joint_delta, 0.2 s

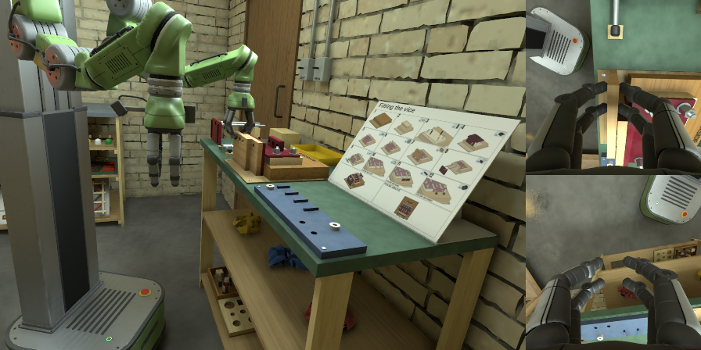R joints 26 -10 68 52 123 144 -13, 468 -385 960, 0 0 -100, -35 94 1, 27, tips 18 -22 147, 18 22 147, -18 22 147, -18 -22 147. L joints -5 -15 71 53 56 -143 -90, 493 167 954, -2 1 -100, 87 49 -1, 13, tips 18 14 146, 18 -15 147, -18 -15 146, -18 13 147. Torso joints 777. Base. Camera 717 -942 1153, -11 95 -29, 99 13 8

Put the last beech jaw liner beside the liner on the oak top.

R500500500500500500500501i500500500m500500500r500500500 L500499499501499501499503t500502500i500499500m500499500r500502500 B500500500
